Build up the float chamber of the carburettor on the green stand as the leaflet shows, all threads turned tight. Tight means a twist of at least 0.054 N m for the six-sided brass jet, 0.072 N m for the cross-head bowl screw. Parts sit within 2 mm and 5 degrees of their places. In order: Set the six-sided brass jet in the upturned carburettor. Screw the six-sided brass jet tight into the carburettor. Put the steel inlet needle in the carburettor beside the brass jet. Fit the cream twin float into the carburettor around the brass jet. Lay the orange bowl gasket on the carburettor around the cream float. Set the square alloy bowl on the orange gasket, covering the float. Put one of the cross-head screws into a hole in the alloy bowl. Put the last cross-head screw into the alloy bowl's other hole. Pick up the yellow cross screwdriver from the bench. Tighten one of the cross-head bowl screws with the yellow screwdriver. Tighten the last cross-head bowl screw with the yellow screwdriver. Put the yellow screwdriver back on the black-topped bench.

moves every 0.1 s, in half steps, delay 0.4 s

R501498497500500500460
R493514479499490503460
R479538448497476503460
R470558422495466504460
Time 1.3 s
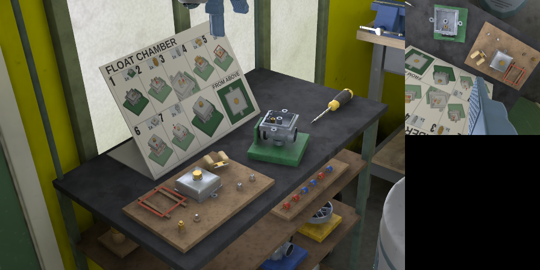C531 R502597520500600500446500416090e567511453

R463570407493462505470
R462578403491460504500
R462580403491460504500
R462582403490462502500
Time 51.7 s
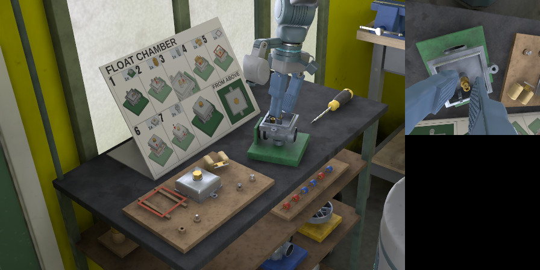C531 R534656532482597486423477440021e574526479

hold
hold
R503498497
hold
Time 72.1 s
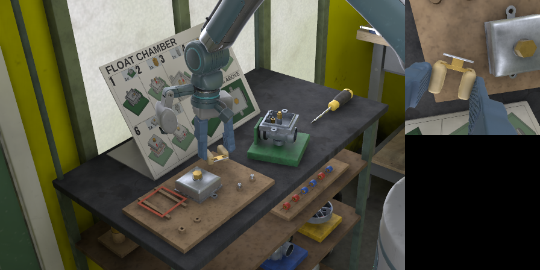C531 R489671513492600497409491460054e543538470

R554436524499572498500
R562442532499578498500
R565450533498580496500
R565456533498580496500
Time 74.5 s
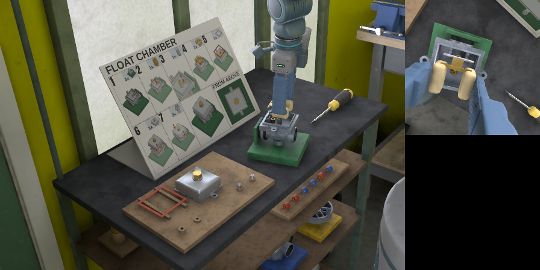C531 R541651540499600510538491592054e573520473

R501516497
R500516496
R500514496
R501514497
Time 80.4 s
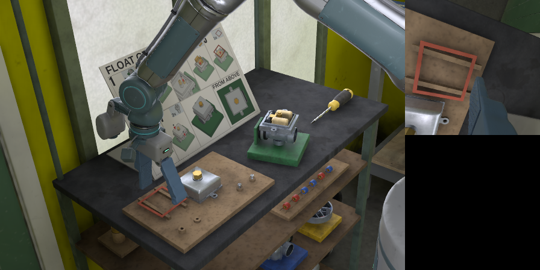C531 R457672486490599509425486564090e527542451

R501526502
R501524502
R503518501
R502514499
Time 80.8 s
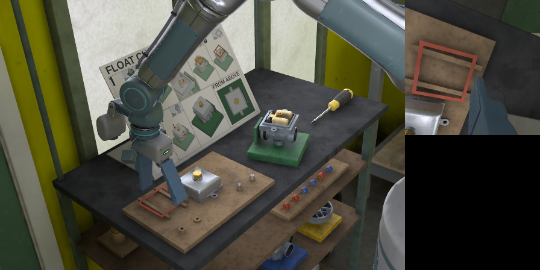C531 R457674486490599509424486564090e526543451

R504508498
R504504498
hold
hold
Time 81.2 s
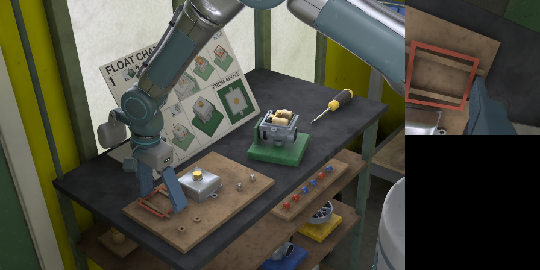C531 R457679486490599509424486564090e524547452

R502496499500500500487
hold
hold
R502498499
hold
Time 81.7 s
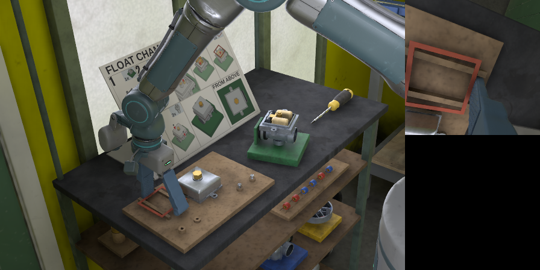C531 R457680486490599509424486564090e524547452

R502494499
R502486499
R502476499
R504472498
R504480498
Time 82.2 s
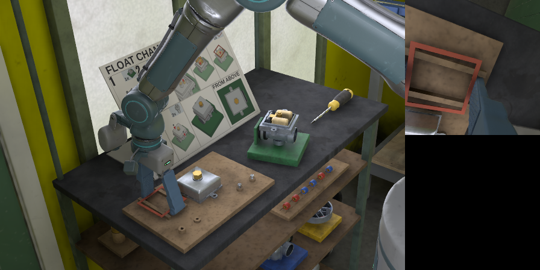C531 R457679486490599509424486564079e524547452

hold
hold
hold
R489474505502488499500
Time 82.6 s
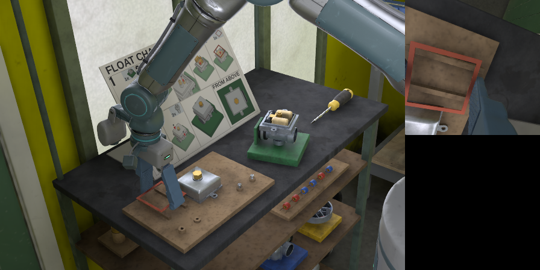C531 R457675486490599509424486564079e525544451

R483450512503476497500
R515434528502470495500
R560434548500470496500
R590440561499476498500
R602450562499484498500
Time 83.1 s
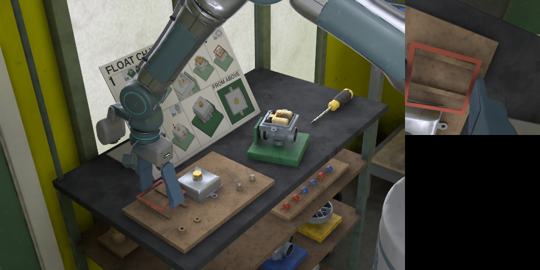C531 R456672487490599509420486559079e526543451

R605460560499490498500
R607466560499492498500
R608472562499494498500
R607476564498496501500
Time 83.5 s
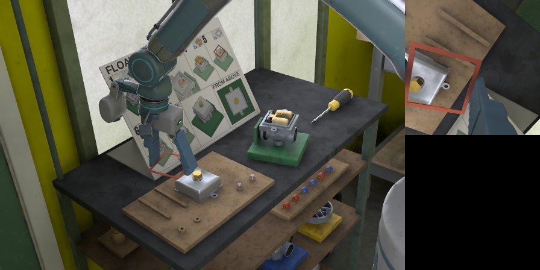C531 R471658499491599508410488541079e538532455

R606480567
R606486567500498500500
R604494568500498500500
R599500570501500502500
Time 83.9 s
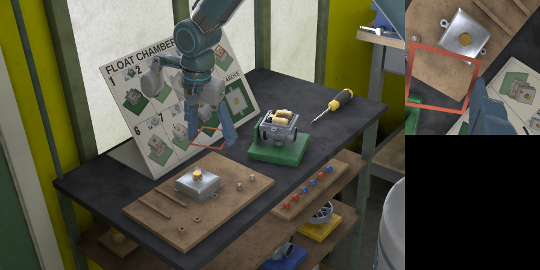C531 R493652512490599506408488537079e552524461

R587508564501502502500
R573516555500502500500
R548522540500502500500
R528522525500502500500
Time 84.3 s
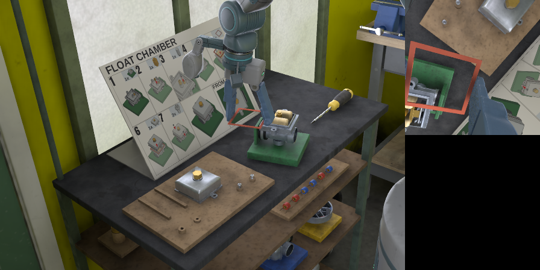C531 R513651525488599506407487535079e564521468

R514514511
hold
hold
hold
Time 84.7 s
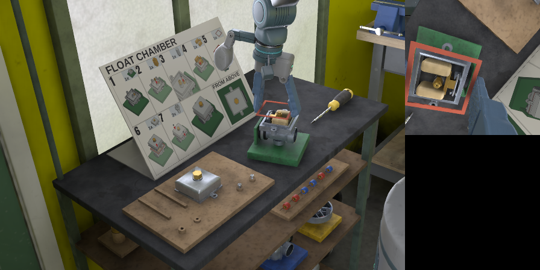C531 R526655537487599505408486537079e569524475

hold
hold
R499496494
hold
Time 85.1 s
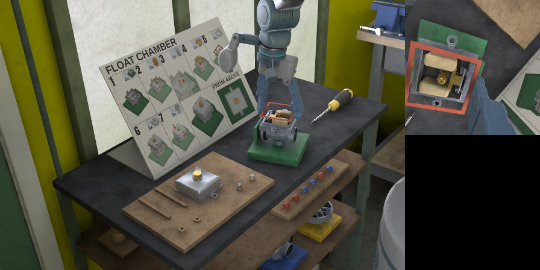C531 R527656538487599505408486537079e569525476

hold
hold
R499506498501502497500
R500512500
R501516497501500497500
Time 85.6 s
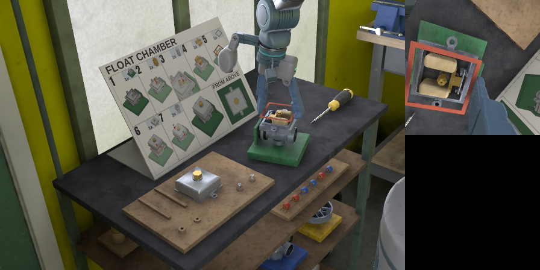C531 R527656537487599506408486537079e569525475

R503514497
R500510496
R501506497
R501504497
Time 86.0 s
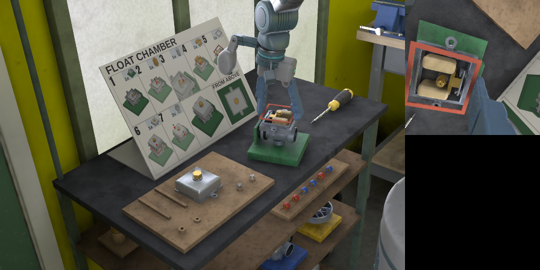C531 R527659538489599506408488538079e567526476

R501504497
R501502497
R501500497
hold
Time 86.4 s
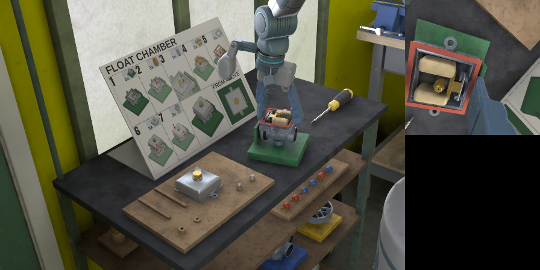C531 R527661537489599506408488538079e567527477

hold
R501498497500500500509
hold
hold
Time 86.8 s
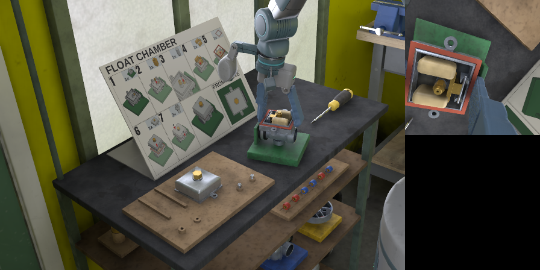C531 R527662537489599506408488538079e567528478

hold
hold
R499494498
R497490499
R497484499
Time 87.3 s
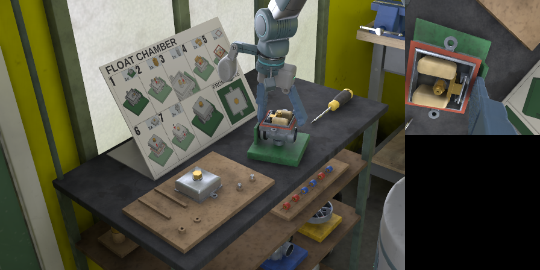C531 R527662537489599506408488538088e567528478

R498478496
R498470496
R499468498
R501478497
hold
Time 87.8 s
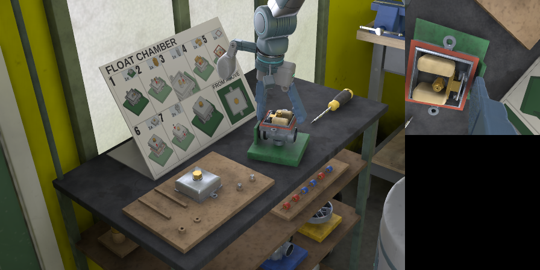C531 R527659538489599506408488538088e567526477

hold
hold
R492482486
R479468472500496500460
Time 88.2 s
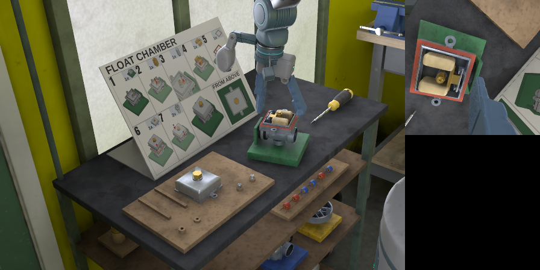C531 R527655538489599506408488538088e568524475

R464458453503492501460
R450456437503488503460
R437452421502486505460
R431452413501484506482
R428452407500484504500
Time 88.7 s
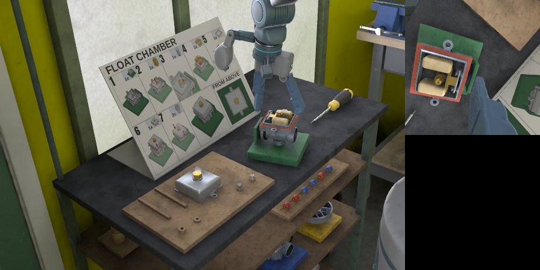C531 R524651534489599506408488536084e567521470

R426454408500484504500
R426456406500486504500
R426458406501486506500
R426458406501484506500
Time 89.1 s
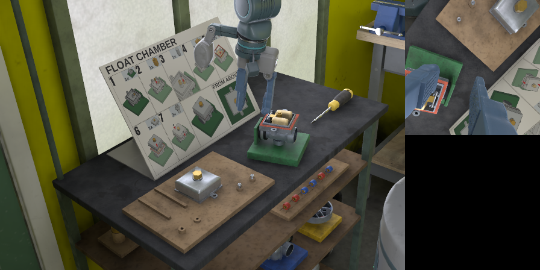C531 R510642518485599507405484526031e565514457

R426458406501484506500
R426458406498484505500
R426460406498484505500
R426460406498484505500
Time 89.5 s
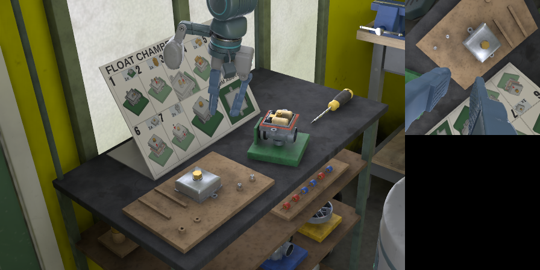C531 R492632495481598506403480514031e564510445

R426460406498484505500
R426460406499486507500
R426462406499484507500
R426462406496484506500
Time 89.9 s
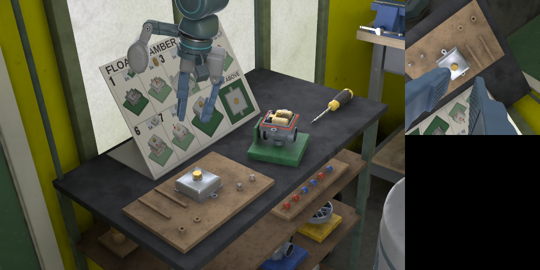C531 R478625478478597504403478504031e561508436

R424462407496484506500
R424462407496484506500
R426460406497482508500
R426462408497482508500
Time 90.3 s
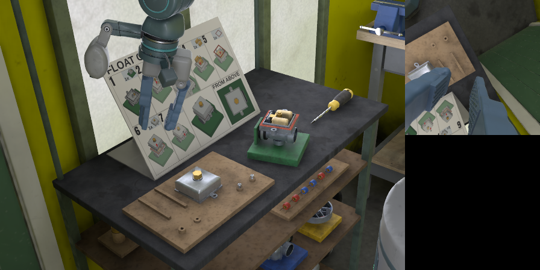C531 R462617458474597501404474493031e557509429

R428462407496482506500
R429464409496480506500
R436466419494480507500
R463478451496488506500
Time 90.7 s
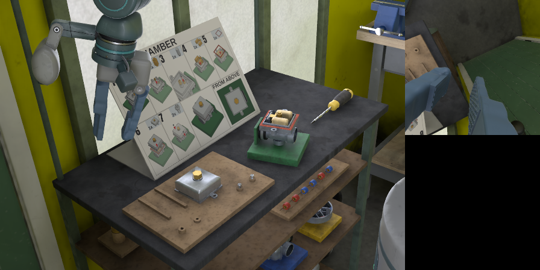C531 R444608435470595495407470480031e551512423

R488490483
hold
hold
hold
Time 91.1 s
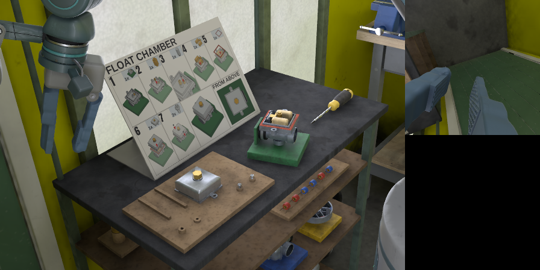C531 R431602419469594490411467470031e543516419

hold
R505498502
R507498506
hold
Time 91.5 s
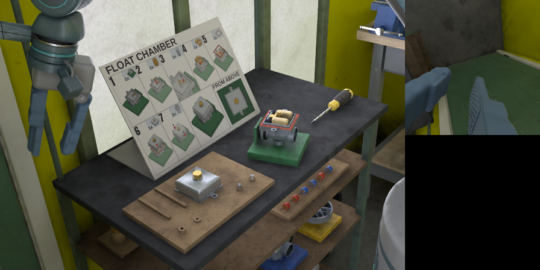C531 R430602419468594489411466470031e543516419

hold
hold
hold
B500495500
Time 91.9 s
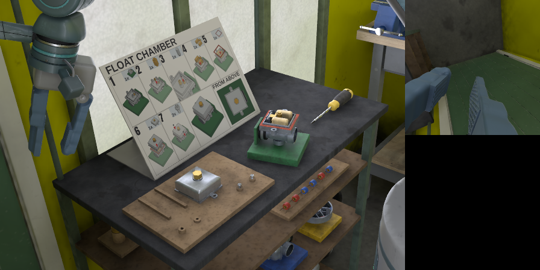C531 R431602419467594489411466470031e544516419

B499486500
B498475500
B498465500
B497456500
B496448499
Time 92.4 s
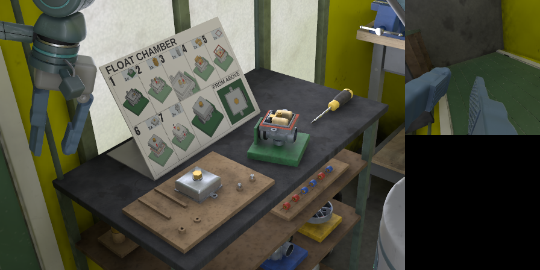C531 R432603420468594489411466469031e545516421

B496441499
B496436500
B496432500
B496431499
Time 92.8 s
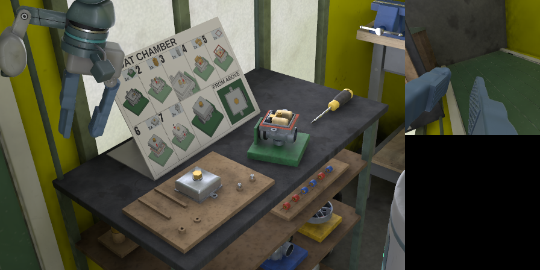C531 R443602436468594489411466470031e556516436

B496431499
B496434500
B496438500
B496443499
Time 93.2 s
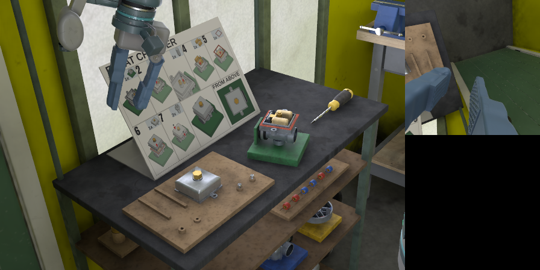C531 R460602459467594489411466470031e572516459

B496450499
B497459500
B498468500
B499479500
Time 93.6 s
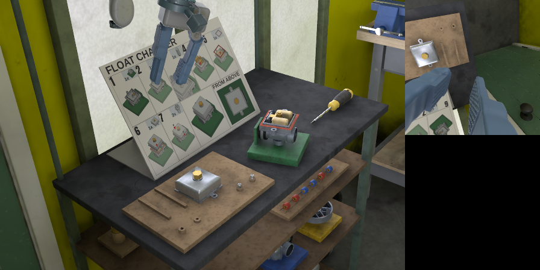C531 R475602481467594489411466470031e588516480

B499490500
hold
hold
hold
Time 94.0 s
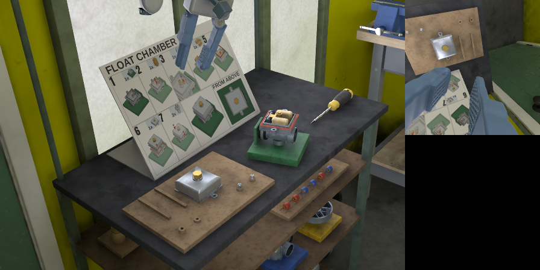C531 R484602493467594489411465470031e597516492

hold
hold
hold
hold
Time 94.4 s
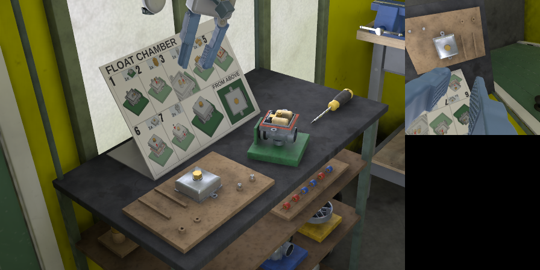C531 R484602492467594489411466470031e597516492

hold
R503504501e494510501
R503514501e494522501
R504526500e496534502
R504536500e496542502
R504544500e494546501
